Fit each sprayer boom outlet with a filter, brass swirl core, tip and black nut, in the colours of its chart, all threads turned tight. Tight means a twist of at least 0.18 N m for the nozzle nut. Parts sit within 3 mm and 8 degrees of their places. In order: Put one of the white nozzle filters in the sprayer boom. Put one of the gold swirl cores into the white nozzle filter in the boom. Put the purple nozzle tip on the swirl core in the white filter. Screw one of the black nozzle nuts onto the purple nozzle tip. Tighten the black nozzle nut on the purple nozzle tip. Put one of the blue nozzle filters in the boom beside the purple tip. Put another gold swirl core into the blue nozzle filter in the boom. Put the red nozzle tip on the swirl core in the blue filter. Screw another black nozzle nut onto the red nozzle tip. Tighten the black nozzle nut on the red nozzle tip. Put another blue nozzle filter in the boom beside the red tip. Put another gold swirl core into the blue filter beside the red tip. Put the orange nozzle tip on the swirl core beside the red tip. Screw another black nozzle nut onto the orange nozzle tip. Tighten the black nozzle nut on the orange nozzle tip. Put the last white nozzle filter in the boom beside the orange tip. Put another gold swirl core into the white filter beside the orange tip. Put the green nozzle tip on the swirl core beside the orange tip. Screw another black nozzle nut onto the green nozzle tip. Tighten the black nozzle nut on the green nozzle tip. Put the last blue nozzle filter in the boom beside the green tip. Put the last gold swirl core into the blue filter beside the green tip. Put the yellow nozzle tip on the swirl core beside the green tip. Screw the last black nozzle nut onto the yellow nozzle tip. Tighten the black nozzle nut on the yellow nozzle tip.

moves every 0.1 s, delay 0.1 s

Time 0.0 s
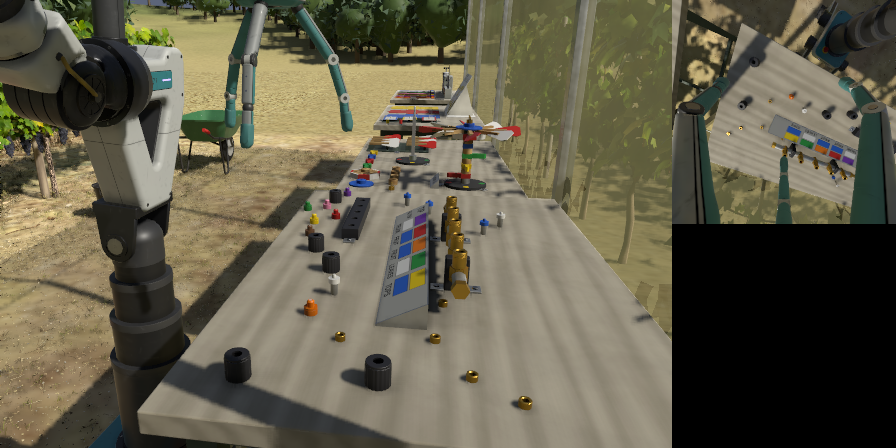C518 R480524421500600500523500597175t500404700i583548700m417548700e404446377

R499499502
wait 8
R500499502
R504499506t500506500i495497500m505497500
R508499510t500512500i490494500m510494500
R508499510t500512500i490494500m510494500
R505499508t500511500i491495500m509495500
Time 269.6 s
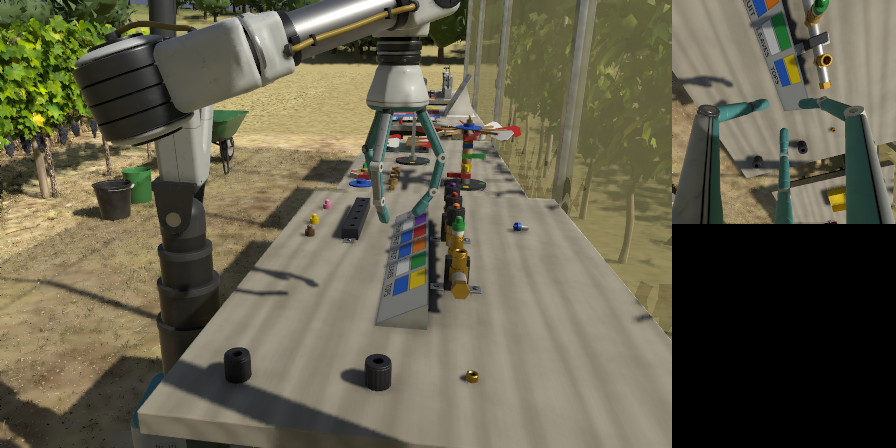C518 R519557434500600500552500415052t500468699i528516699m472516700e447509393

R448516457e426502493
R448517457500501501500e428502498
R448519457e430502503
R449520457500502500500e430503507
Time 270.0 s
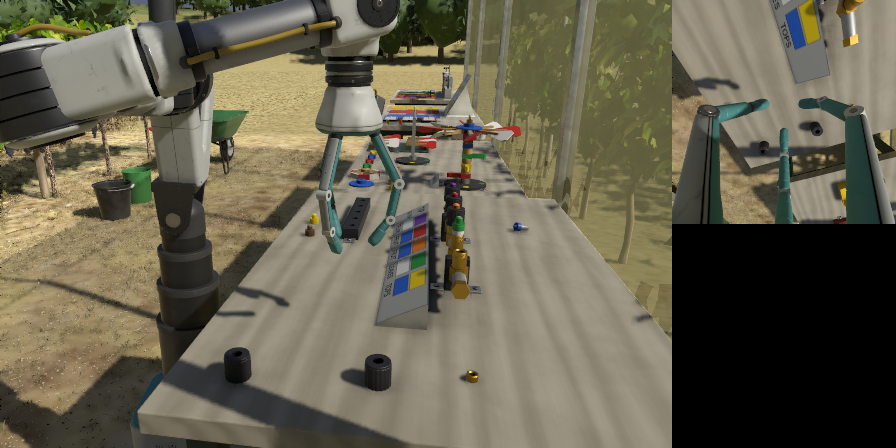C518 R504562421500600500551500414052t500468699i528516699m472516700e423510390

R449522457
R449523458
R450525458500501500500
R452528460500501501500e445500518
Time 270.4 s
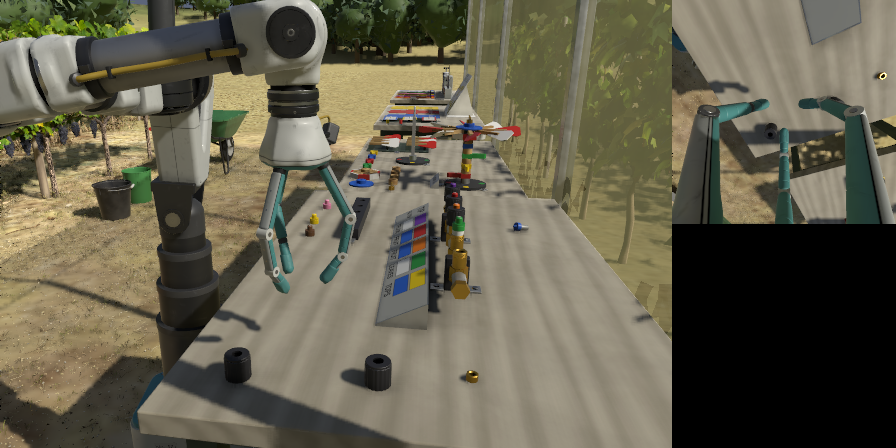C518 R488569406501600500550500413052t500468699i528516699m472516700e401510393

R456530463e455503517
R465531471499502500500
R475528480
R485519489
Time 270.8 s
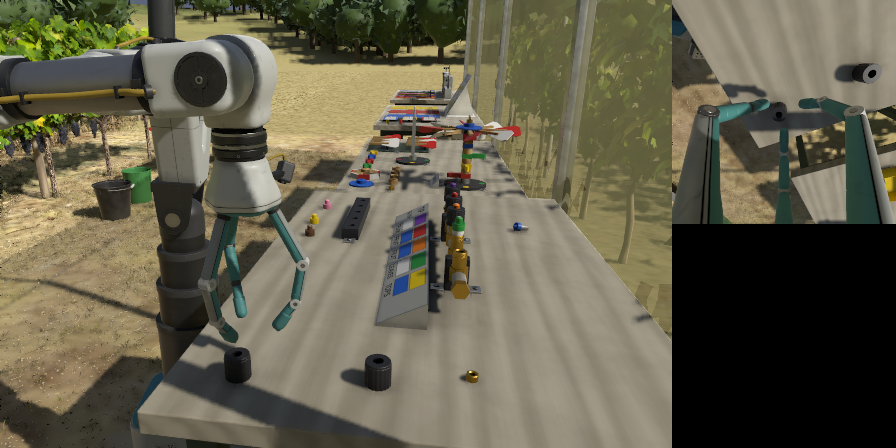C518 R473580393500600500548500412052t500468699i528516699m472516700e384511399

R493510495
hold
hold
hold
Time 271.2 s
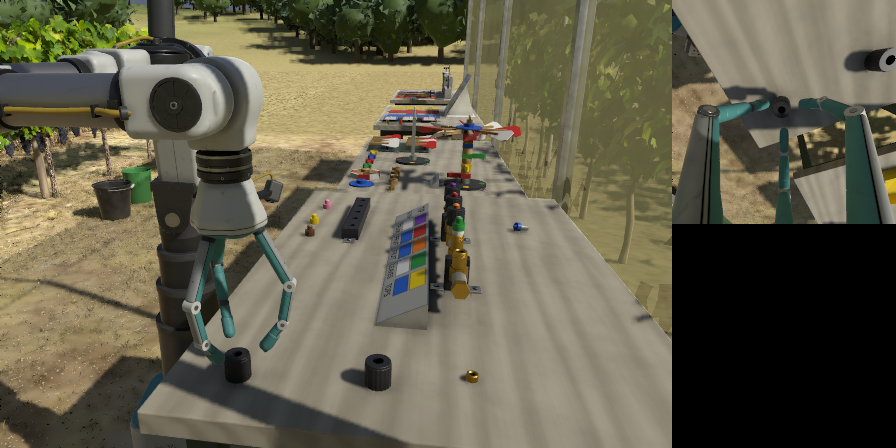C518 R470584391500600500548500412052t500468699i528516699m472516700e381511400

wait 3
R500498502
hold
hold
R499512503t500505500i496498500m504497500
R498523503
R498523503t500505500i496498500m504497500
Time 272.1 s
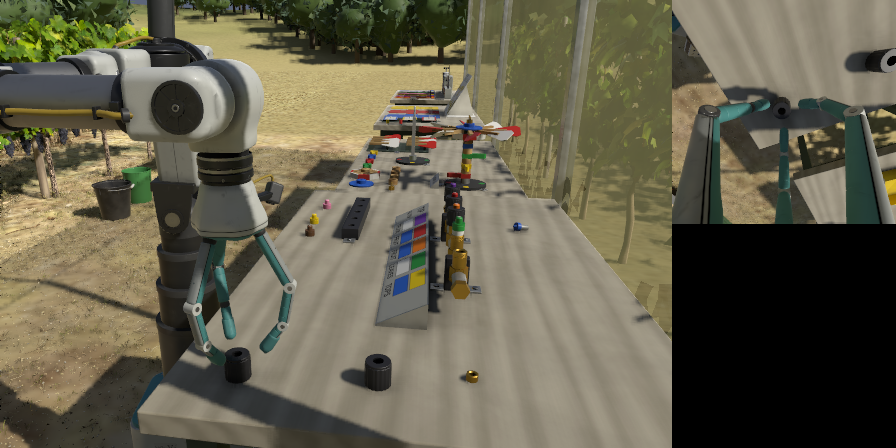C518 R470585391500600500548500412051t500468699i527516699m473516700e381511400

Rt500505500i496498500m505498500
R499504502500500500500t500505500i496498500m505498500
Rt500505500i496497500m505498500
Rt500505500i496497500m504497500
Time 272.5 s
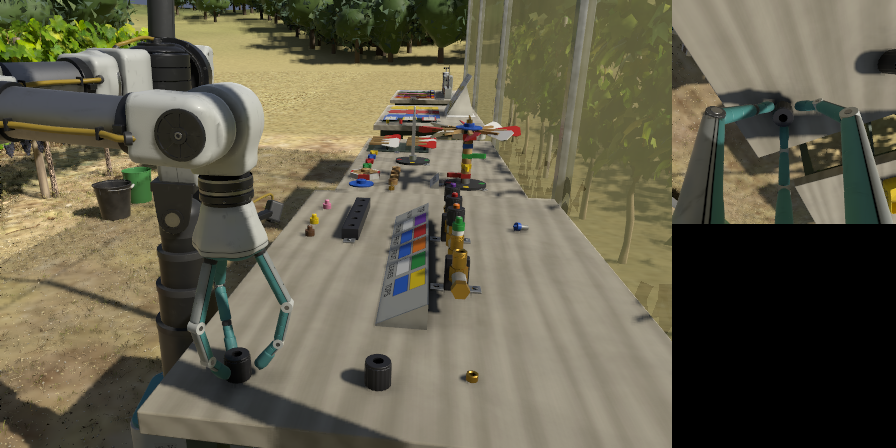C518 R470591392500600500548500412035t500477699i521513699m480512700e381511400

R500499501t500505500i496498500m504497500
Rt500505500i496498500m504497500e502504499
Rt500501500i499500500m501499500
Rt500507497i491494497m510494496
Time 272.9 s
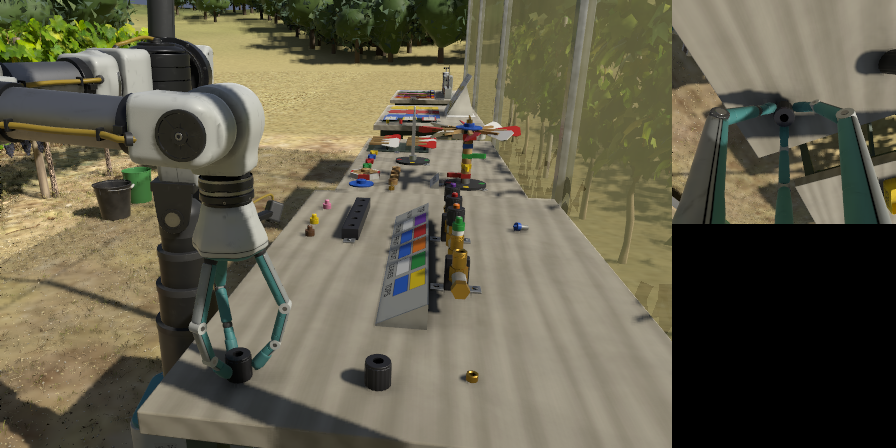C518 R470591392500600500548500412029t500480700i518511700m482511700e381511400

Rt500515495i482489493m520488492
Rt500520493i476485490m526485489
R500493501t500516495i480489492m521487492
R499483501t500512496i484491494m517489493
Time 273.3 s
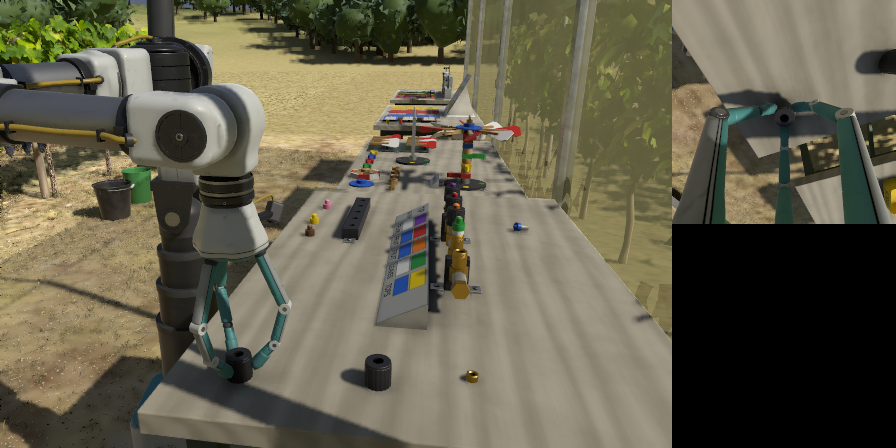C518 R470591392500600500548500412026t500482699i517509699m483511699e381512400

R507474507500496500500i483492494m517488493
R520471519500491500500e520500491
R535472531500484500500e535501485
R545475540500480500500e547501482
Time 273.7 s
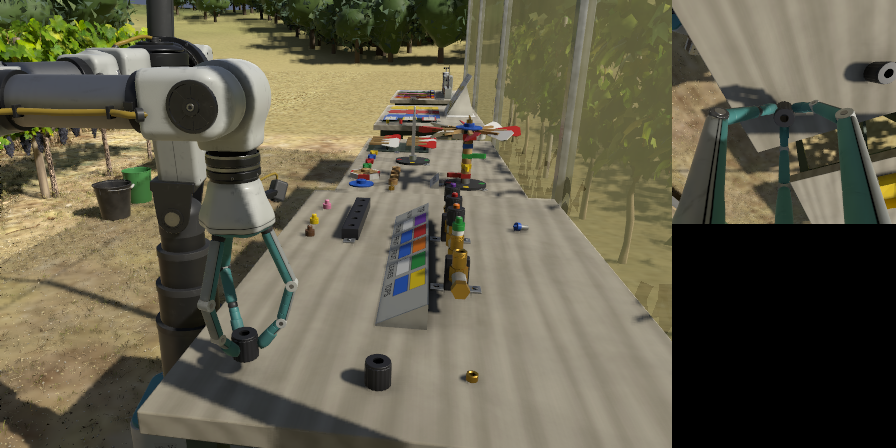C518 R473584394500600500552500415026t500482699i517510699m483510699e383511399

R550476545500477500500e555501481
R552478547500476500500
R553478548500475500500
R553479549500475500500
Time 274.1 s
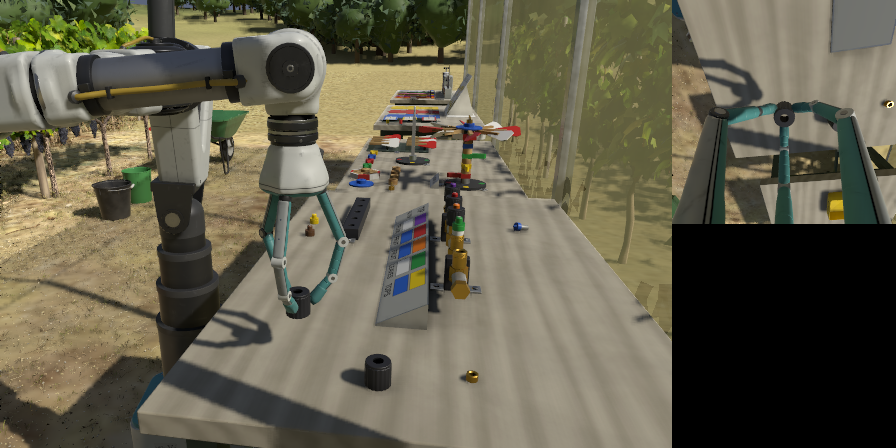C518 R487577406500600500570500428026t500482699i517510699m483510699e399511393

R553479549501475500500
R553480549501475500500
R553480549501475499500
R553481549500475499500
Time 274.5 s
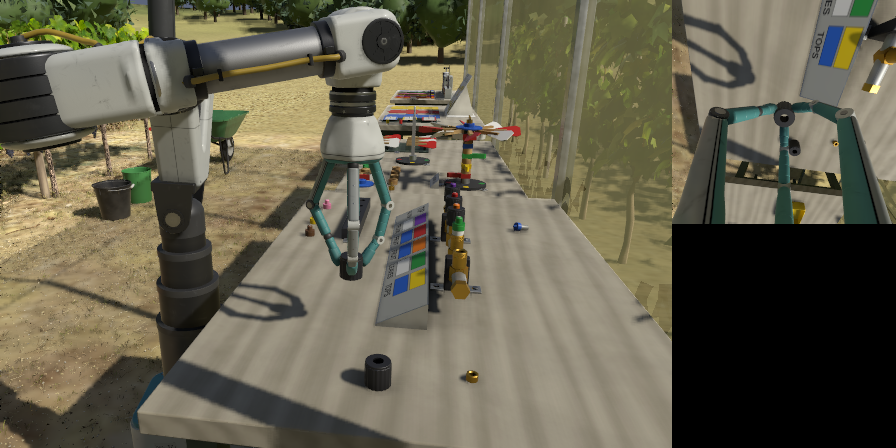C518 R505571422500600500587501451026t500482699i517510699m483510699e423510390

R553482549500476499500
R554482549500476500500
R554483550500476500500
R554484550500475499500e570493526
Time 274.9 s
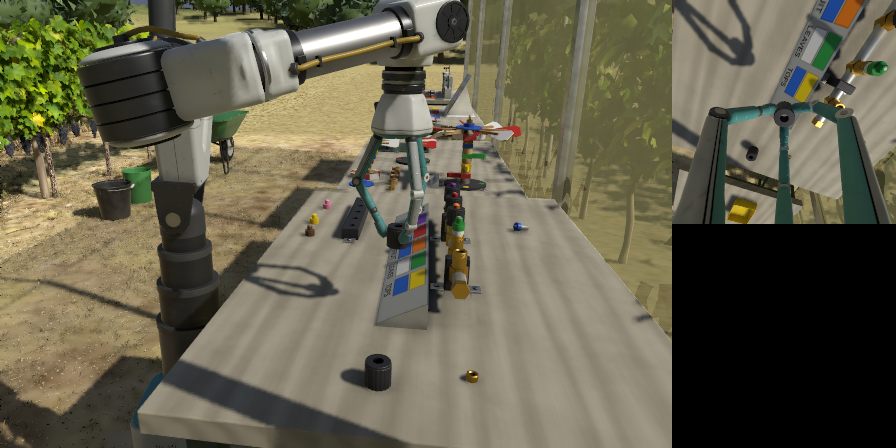C518 R523565437500600500597501477026t500482699i517510699m483510699e448510393

R553485549500475499500
R552487548500475499500
R547491544500475499500
R538498536500475499500
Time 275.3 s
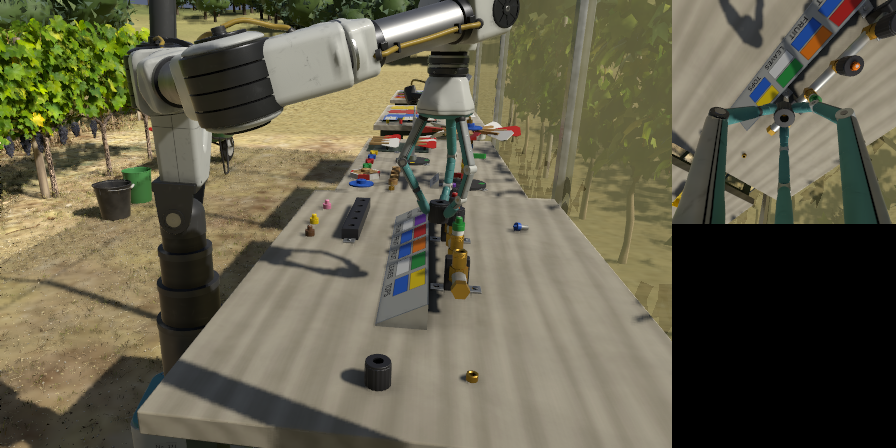C518 R543560455499600501600501508026t500482699i517510699m483510699e471508403

R526501525500480499500
R513501514500487499500
hold
hold
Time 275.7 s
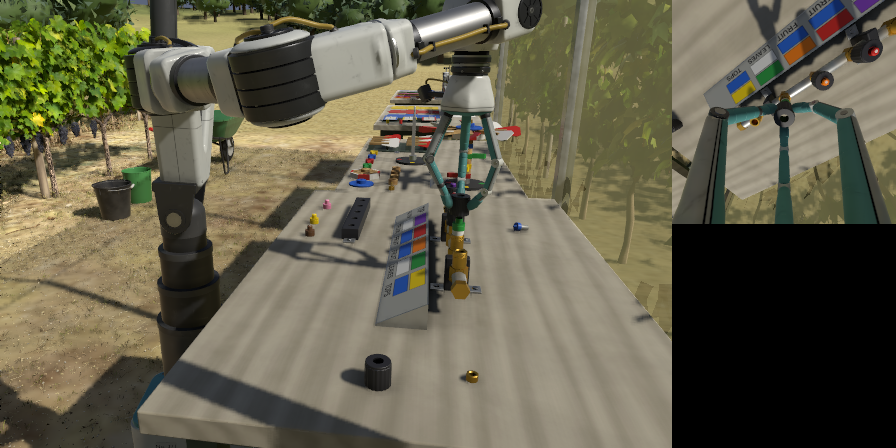C518 R551560463499600500596501528026t500482699i517510699m483510699e482507410

hold
R499499501
hold
hold
hold
R498499501
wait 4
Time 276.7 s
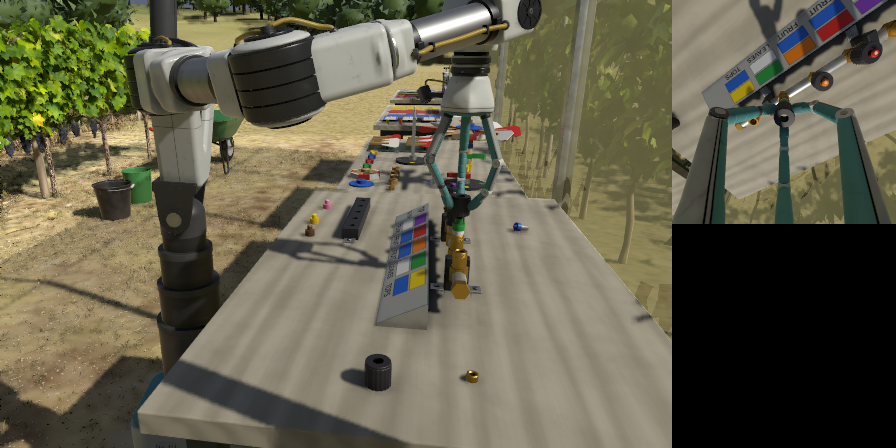C518 R552561463500600500595500530026t500482699i517510699m483510699e483507410

R499501501
R498503501
R498505501
R498506501
R499506501
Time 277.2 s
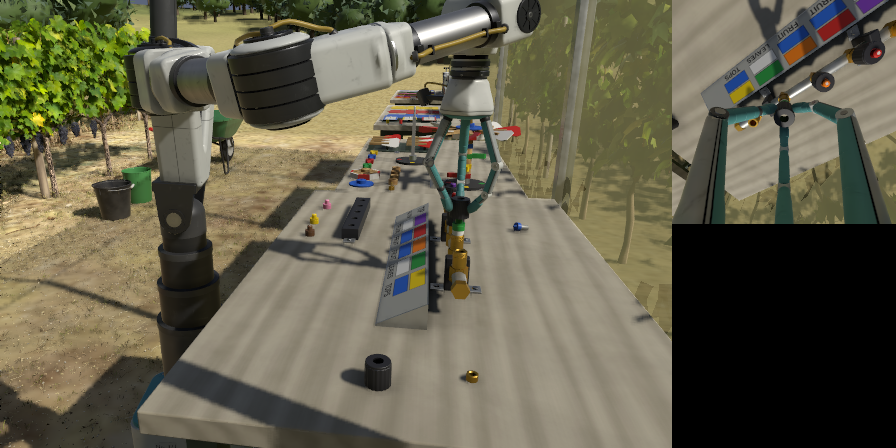C518 R552562463500600500595500530026t500482699i517510699m483510699e482508410

R499506501
R499506501
R499506501
R499506502
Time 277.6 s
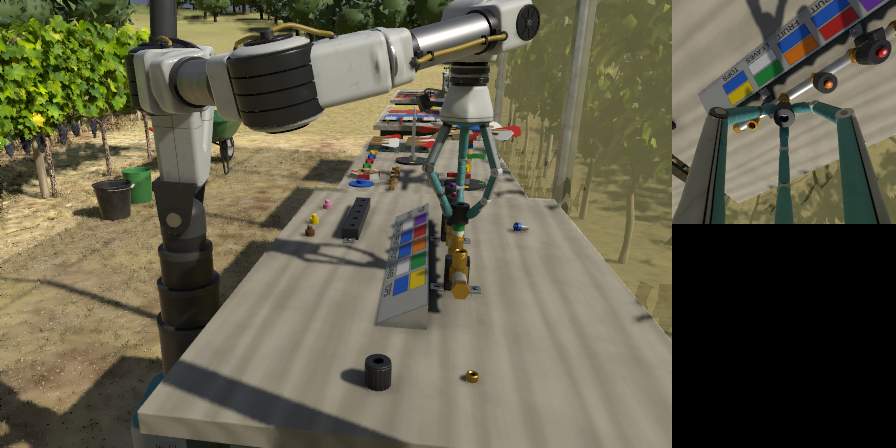C518 R552565463500600500595500530026t500482699i517510699m483510699e482509410

R499506502
R499506501
R499506501
R499506501
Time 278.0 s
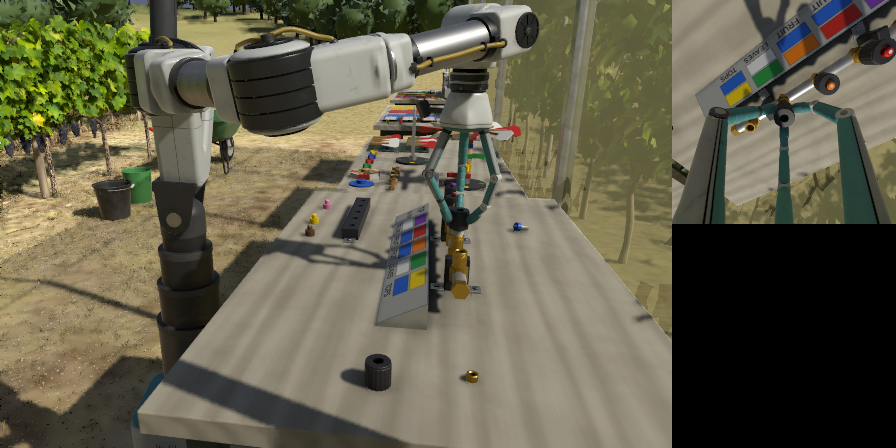C518 R552567463500600500595500530026t500482699i517510699m483510699e482510410

R499506501
R499506501
R499506501
R499506501
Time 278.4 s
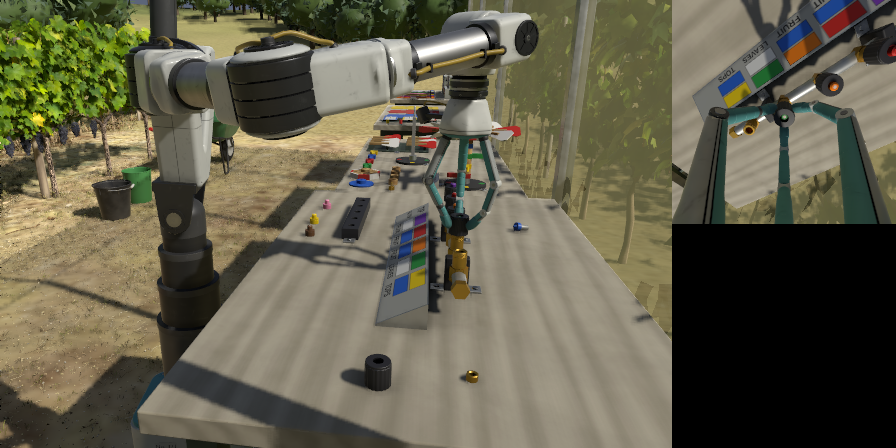C518 R552569463500600500595500530026t500482699i517510699m483510699e482511410

R498505502t500511497m519489493
R499503501t500513496i482491493m520489492
Rt500515495i479490492m522488491
R499499501t500517495i477488491m524486490
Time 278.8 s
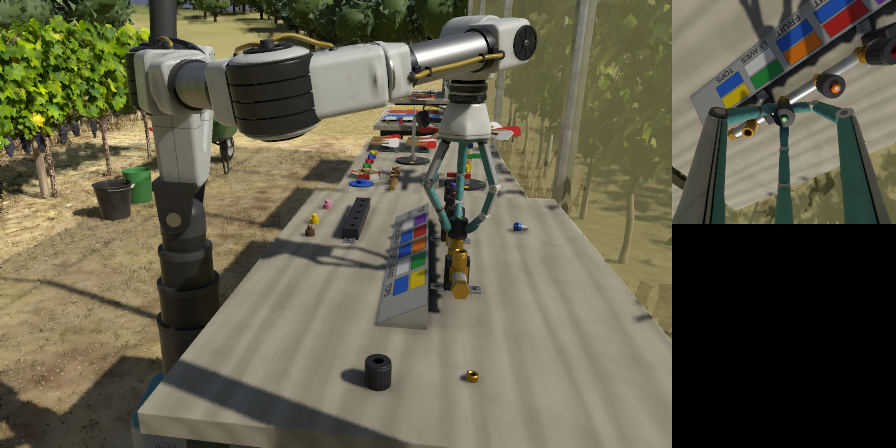C518 R552571463500600500595500530026t500481699i517510699m483510699e481511410

Rt500518494i476488490m525486489
hold
Rm525485490
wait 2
R499499501500503500500t500513496i481491493m520488492
R499499501499515500500t500515496i479490492m522487491
R499499501499530500500
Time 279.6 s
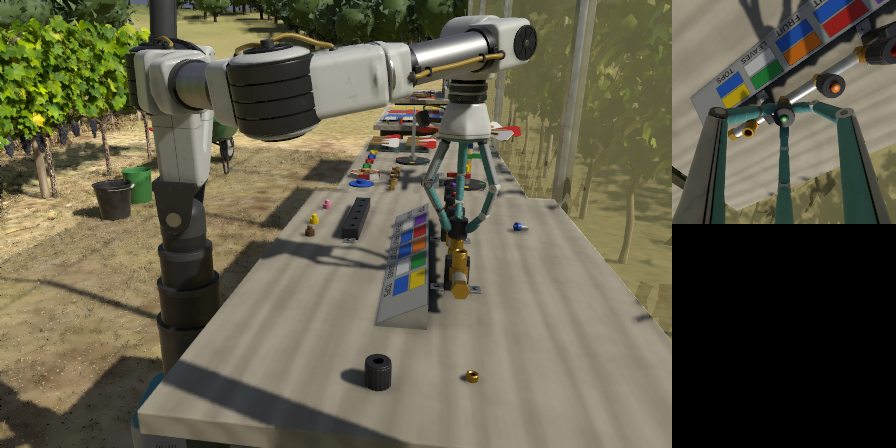C518 R551571463500600500596500530026t500482699i517509699m483510699e482511410

R499499501499544500500i478490491m522486491
R499500501500554500500
R500500501500559500500
R500500501500561500500t500517495i476489491m523485490
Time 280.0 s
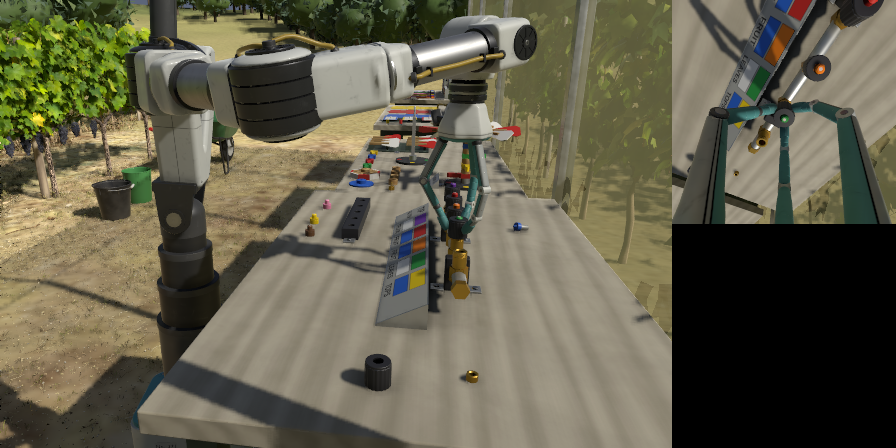C518 R552571463500600500598500480026t500481699i517509699m483511699e482511410

R500499501500561500500t500519493i473488489m526483488
R500499501499561500500t500522492i470486487m529482486
R500500501499562499500t500523492i469485487m531481486
R500500501499562499500t500520493i473487489m527483488
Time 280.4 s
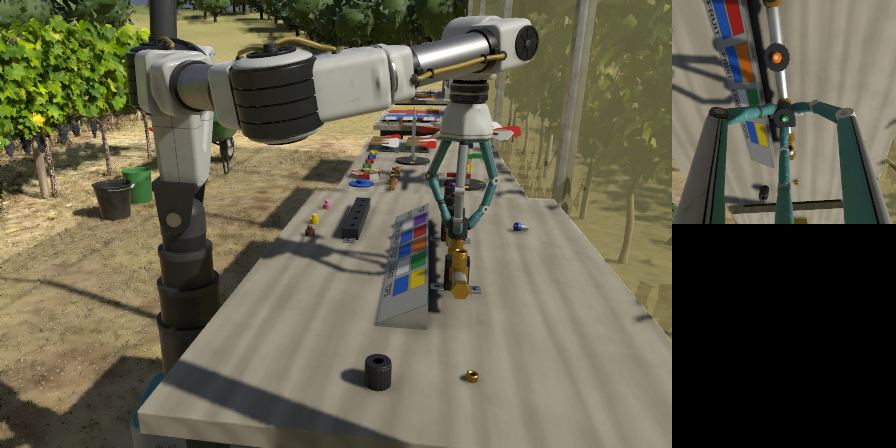C518 R552571463499600500563500423025t500482699i517509698m483510699e482512410

R499500500500562499500t500523492i469486487m531481486
R500499500500561500500
R500500500500561500500
R500500500500562500500
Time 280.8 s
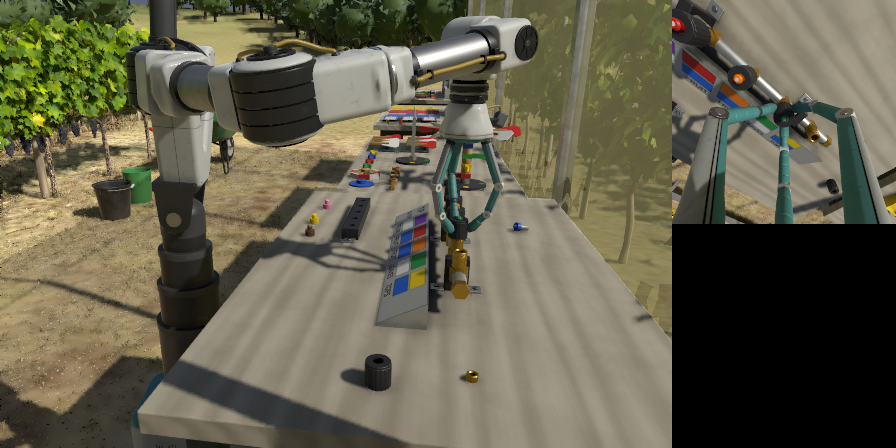C518 R552571463500600500508500400025t500482699i516509698m483510699e482513410

R499500500500562499500
R499499500499562499500
R499499500499562500500
R499500500499562500500
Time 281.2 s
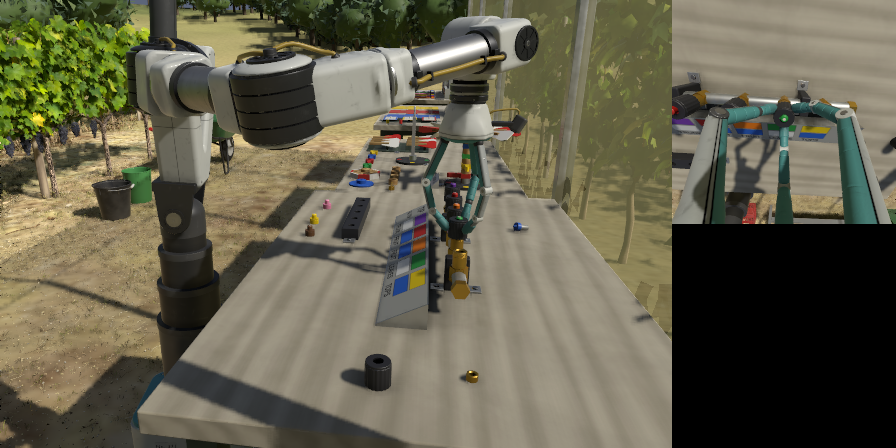C518 R552571463500600500435500424025t500482699i516509698m483510699e482514410

R499500500500561500500
R499499500500561499500
R499500500500561499500
R499500500499562500500
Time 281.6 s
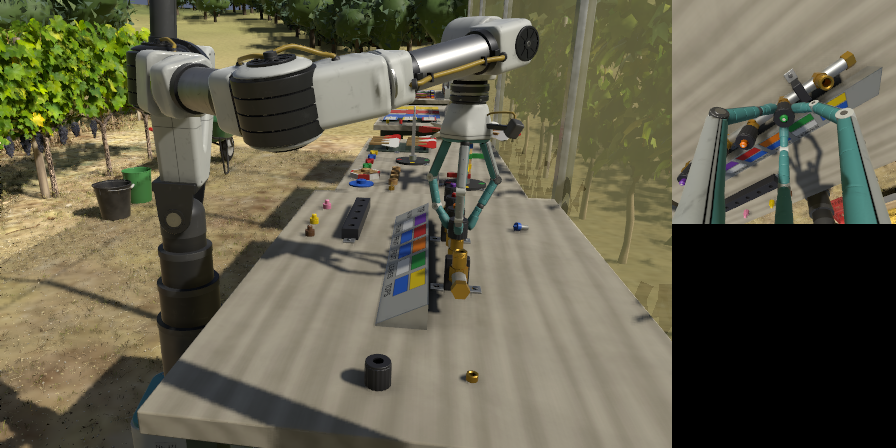C518 R552571463500600500404500474025t500482699i516510698m483510699e482514410

R499500500499562500500
R499499500499562500500
R499499500500562500500
R499500501500562500500
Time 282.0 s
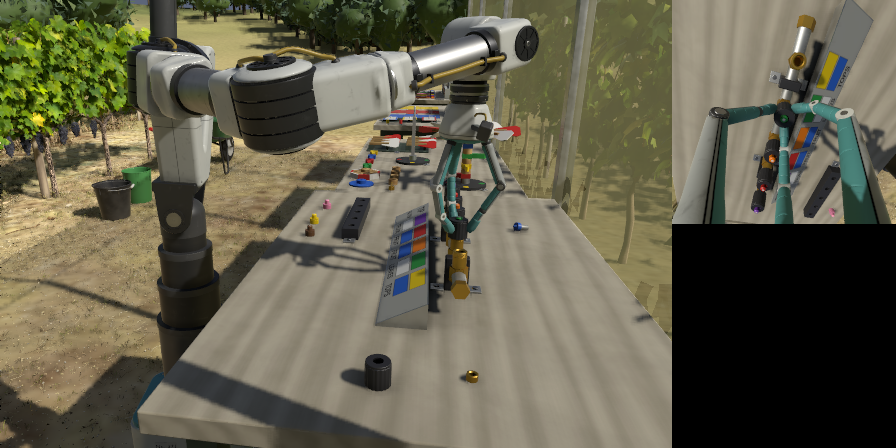C518 R552571463500600500413500549025t500482698i516510698m483511699e482515410

R499500501500562500500
R499499501499561500500
R499499501499561500500
R499500501499561500500
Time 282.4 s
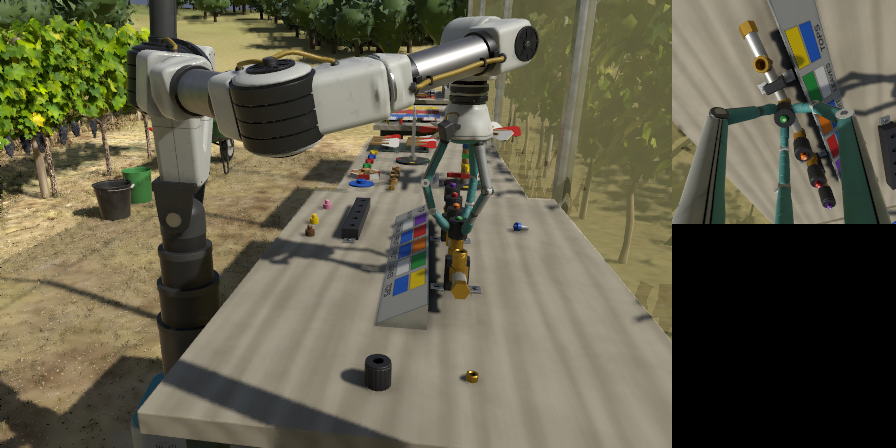C518 R552571463500600500465500593025t500482698i516510699m483511699e482516410

R499500501499562500500
R499499501500562499500
R499499501500562499500
R499500501500559500500
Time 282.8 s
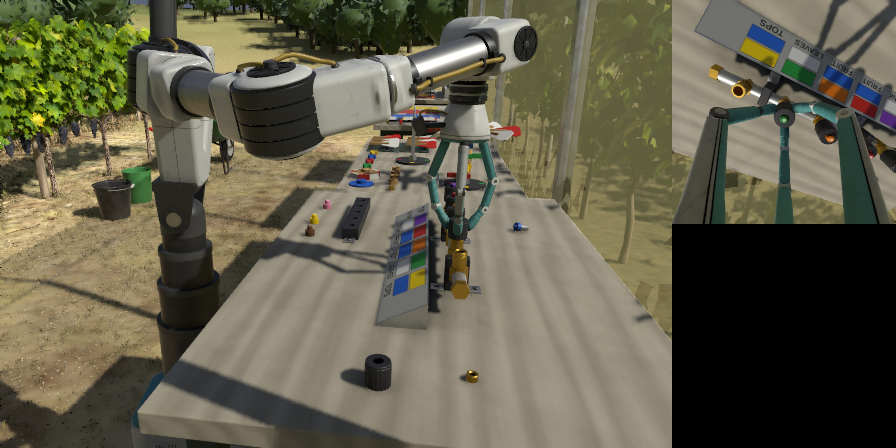C518 R551571463500600500532500595025t500482698i517510699m483511699e482517410

R499500501500544500500
R500500501500526500500
hold
hold
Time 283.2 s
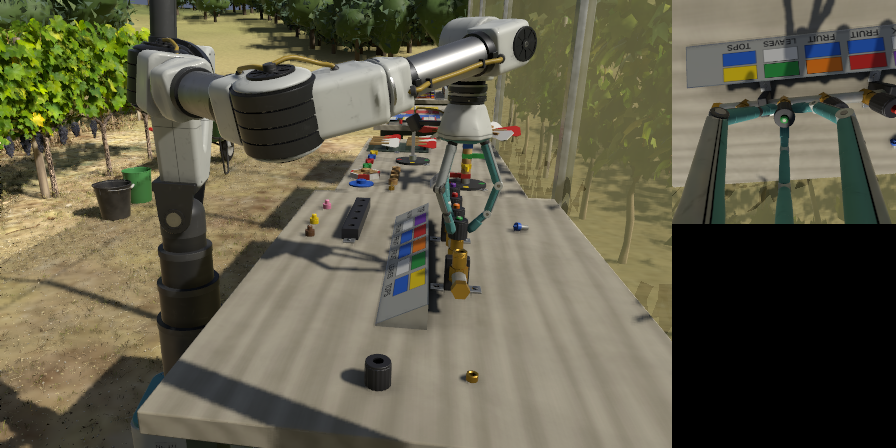C518 R551571463500600500570500571025t500482698i517510699m483511699e482517410

hold
hold
R499499501
Rt499522492m530479485
hold
